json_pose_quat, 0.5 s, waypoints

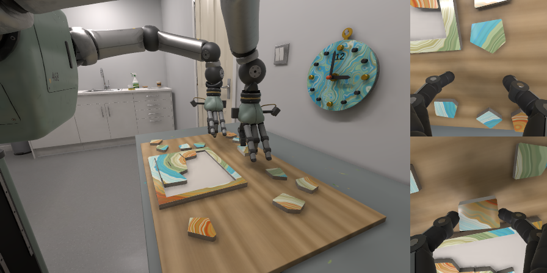R 598 -26 79, -1 0 -100, -17 -98 0, 51, tips 0 -35 145, 23 93 137, 0 33 147, -23 93 137. L 563 183 80, -10 -12 -99, 17 98 -14, 65, tips 0 42 145, 23 -102 129, 0 -40 147, -23 -98 133. Base. Camera 268 -501 305, 34 89 -31, 93 -36 -2
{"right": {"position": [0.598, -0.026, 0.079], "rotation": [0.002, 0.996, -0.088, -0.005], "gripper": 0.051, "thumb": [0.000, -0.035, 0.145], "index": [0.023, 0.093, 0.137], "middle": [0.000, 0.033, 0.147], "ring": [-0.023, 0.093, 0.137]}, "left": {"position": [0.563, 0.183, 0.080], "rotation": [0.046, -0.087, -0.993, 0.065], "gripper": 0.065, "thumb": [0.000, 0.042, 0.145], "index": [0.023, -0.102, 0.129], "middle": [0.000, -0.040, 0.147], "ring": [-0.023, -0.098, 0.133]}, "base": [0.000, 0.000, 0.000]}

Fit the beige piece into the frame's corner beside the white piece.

{"right": {"position": [0.453, -0.066, 0.079], "rotation": [0.014, 0.873, -0.486, -0.021], "gripper": 0.036, "thumb": [0.000, -0.031, 0.144], "index": [0.023, 0.091, 0.138], "middle": [0.000, 0.028, 0.146], "ring": [-0.023, 0.091, 0.138]}, "left": {"position": [0.661, 0.241, 0.080], "rotation": [0.015, 0.422, -0.906, 0.025], "gripper": 0.066, "thumb": [0.000, 0.043, 0.145], "index": [0.023, -0.103, 0.129], "middle": [0.000, -0.041, 0.147], "ring": [-0.023, -0.102, 0.130]}, "base": [0.000, -0.001, -0.001]}
